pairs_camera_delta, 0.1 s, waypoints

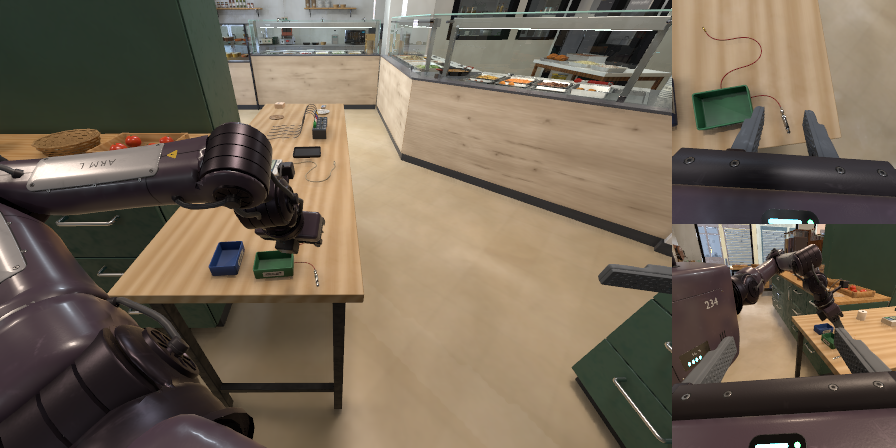R 242 88 197, -96 -11 26, 26 -67 70, 110. L -65 34 558, 15 30 94, 98 7 -18, 43. Camera 501, 0 -79 -61

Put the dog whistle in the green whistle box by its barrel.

R: position x=+0 y=+0 z=-1 rotation rx=+0.1 ry=+0.0 rz=+0.0 | L: position x=+4 y=+8 z=+1 rotation rx=-0.6 ry=-3.1 rz=-1.5 grip=-8
